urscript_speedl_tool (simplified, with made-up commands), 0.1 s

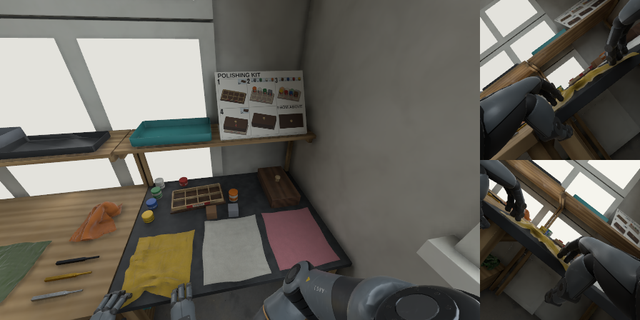R -196 734 255, -22 78 59, -27 -63 73, 72, tips 17 2 123, 28 91 125, 6 90 124, -17 92 121. L -378 725 241, 0 72 69, 0 69 -72, 53, tips 17 -12 124, 27 -82 125, 6 -83 125, -16 -82 121. Base. Head -25 32. Camera 720, 0 53 85, 100 0 0

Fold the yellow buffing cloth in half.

right: speedl(in_tool([0.000, 0.000, 0.000, 0.00, 0.00, 0.00]), a=5)
right: rq_move(73)
right: set_thumb([0.000, 0.000, 0.000])
right: set_index([0.000, 0.000, 0.000])
right: set_middle([0.000, 0.000, 0.000])
right: set_ring([0.000, 0.000, 0.000])
left: speedl(in_tool([-0.012, -0.013, 0.017, 0.08, 0.00, 0.00]), a=5)
left: rq_move(112)
left: set_thumb([0.000, 0.038, 0.000])
left: set_index([-0.001, -0.027, 0.000])
left: set_middle([0.000, -0.020, -0.003])
left: set_ring([0.000, 0.000, 0.000])
set_base([0.000, 0.000, 0.00])
set_head([0.00, 0.00])
